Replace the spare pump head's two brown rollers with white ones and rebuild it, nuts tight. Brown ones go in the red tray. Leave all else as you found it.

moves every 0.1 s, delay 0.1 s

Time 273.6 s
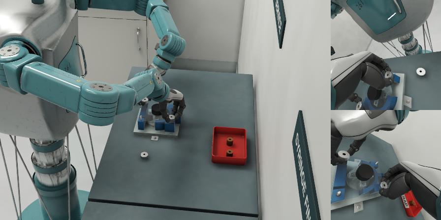C537 R510749564500600500581500559017t512531624i524562625m507564625e464678485 L487749589500600500585500552016t517469624i524437625m506438625e487690664

R501500500500530500500 L500500500500529499500
R501500500500516499500 L500500500500515499500
Lt498485496
hold
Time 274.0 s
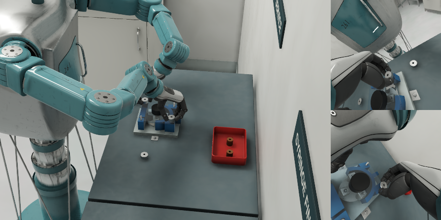C537 R510748564501600500597499524017t514531624i524562625m507563625e465686489 L487749589500600499599500516016t517469624i524437625m506438625e489691655

L500500499501500500500
hold
hold
R501500500500500501500t503512497i499495499m499495499 Lt499489497i499506499m500505498
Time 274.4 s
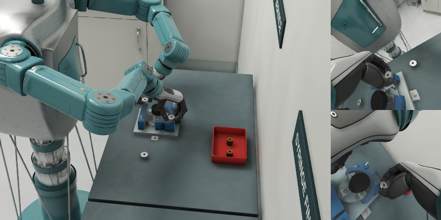C537 R510748564501600500597499523017t514531624i524562625m507563625e465686489 L487748589500600500599500516016t516469624i524437625m506438625e489690654

R501500500500497501500t501504499i500498499m500498499 L501500500500496500500t500496499i500502499m500502499
R501500500500484501500t500499500i500501500m500501500 L501500500500484500500t500501500i500499500m500499500
R501500500499471500500t500499500 L500500500500472500500t500501500i500499500m500499500
R500501500499465500500t500499500i500502500m500502500e496481491 L500500500500465500500t500502500i500498500m500499500
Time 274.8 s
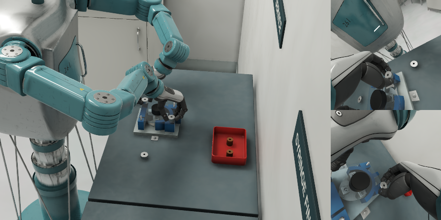C537 R510748564500600500595500532019t514529624i524563625m507563625e464685487 L487748589500600500597500525018t516470624i525436625m506437625e488691657

R500501499500464500500t500498500i500503500m500503500 L500500500500463500500t500502500i500498500m500498500
R500500499500464501500t500497500i500503500m500503500 L500500501500463500500t500503500i500497500m500497500e492496533
R501499499500465500500 L500500501500465500500i500498500
R502499500500467500500 L500500501499467500500i499499500m500497500
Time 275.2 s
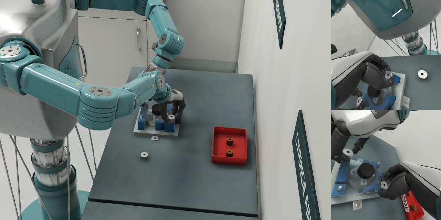C537 R510749564499600499566501575024t514527624i524566625m507567625e463678484 L487748589500600501571500571024t515473624i525434625m506434625e485691670

R501500500500468500500i500501500m500501500e501520503 L500500500499468500500
R500500501501466500500t501500500e501535505 L500500500500467500500i499499500
R499500500501462500500 L499500500500463500500
R499501500500459500500 L499501500500460501500
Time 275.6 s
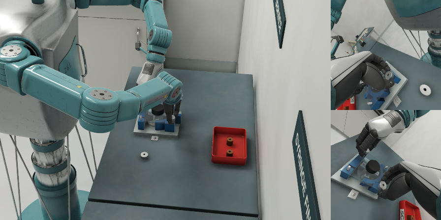C537 R510748564500600500523500597027t514526624i524567625m507568625e464684486 L487748589501600500530500596027t515474624i524432625m506432625e482688680

R500500501500458500500 L499500501500459501500e493507509
R500500500500457500500 L500500501500457500500
R500500500500456499500i499501500 L501499499500456499500
R500501500499452499500 L501500499500452499500
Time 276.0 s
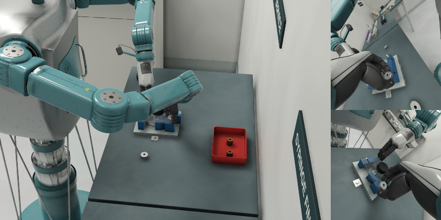C537 R510748564499600500464500593028t515525624i524568625m507568625e469690498 L486749589500600501471499596028t515474624i524432625m506431625e479691684

R501501500499447499500 L501500499499446500500
R501500500499449500500 L501499499499448499500
R500500500499457500500 L501499499500456499500e508520461
R500500499499472499500 L500500500500472500500
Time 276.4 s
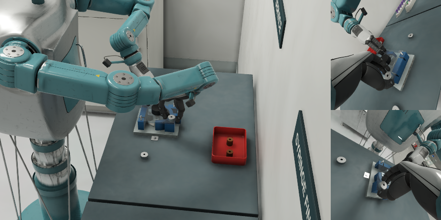C537 R510749564499600501411499546028t515525624i523568625m507568625e475690521 L487748589500600500415500552028t515474624i524432625m506431625e480702675

R501500499499488499500 L500501500501488500500
hold
hold
R500500499 L500500500
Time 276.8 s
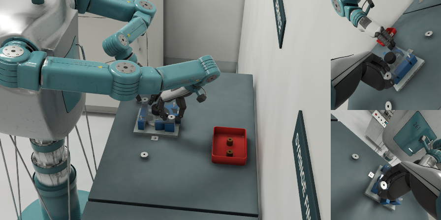C537 R510748564500600501402499522028t515525624i523568625m507568625e475689530 L487748589500600500404500529028t515474624i524432625m506431625e482705667

L500500500500500500500
hold
Rt500504500i500498500m500496500 Lt500496500i500503500m500504500
Rt500505500i500492500m500495500 L500500500500501500500t500495500i500509500m500505500
